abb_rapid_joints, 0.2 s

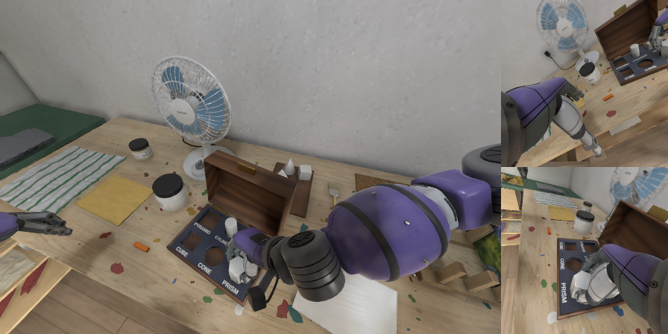R joints 99 35 -118 138 -162 58 -77, 299 27 212, -14 26 -96, 88 48 0, 33, tips 15 23 124, 24 71 125, 6 71 125, -10 42 57. L joints 25 141 -59 137 66 14 33, 272 389 325, 0 0 -100, -96 29 0, 96, tips 15 12 123, 21 -106 124, 4 -106 125, -13 -107 122. Torso joints 483. Base. Head 0 43. Camera 142 0 671, 73 0 -68, 0 -100 0
T_ROB_R: MoveAbsJ [99.4,35.3,-118.1,138.0,-161.9,58.4,-77.0], vmax, fine, tool0;
T_ROB_R: g_MoveTo 32.9;
T_ROB_R: Set_thumb [14.6,22.7,124.2];
T_ROB_R: Set_index [23.9,70.6,125.5];
T_ROB_R: Set_middle [6.4,70.6,125.2];
T_ROB_R: Set_ring [-10.1,42.3,56.5];
T_ROB_L: MoveAbsJ [25.2,141.1,-59.0,136.9,65.9,13.6,33.1], vmax, fine, tool0;
T_ROB_L: g_MoveTo 96.0;
T_ROB_L: Set_thumb [15.1,12.0,123.1];
T_ROB_L: Set_index [21.1,-105.7,124.2];
T_ROB_L: Set_middle [4.0,-106.2,125.3];
T_ROB_L: Set_ring [-12.5,-106.9,121.6];
Set_torso [482.8];
Set_base [0.0,0.0,0.0];
Set_head [0.1,43.1];

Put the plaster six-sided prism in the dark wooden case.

T_ROB_R: MoveAbsJ [98.9,35.3,-118.3,137.6,-162.4,58.2,-77.0], vmax, fine, tool0;
T_ROB_R: g_MoveTo 18.3;
T_ROB_R: Set_thumb [16.0,40.6,120.2];
T_ROB_R: Set_index [22.8,61.3,123.5];
T_ROB_R: Set_middle [5.6,61.1,122.4];
T_ROB_R: Set_ring [-10.0,41.6,57.0];
Set_base [0.1,-0.2,0.0];
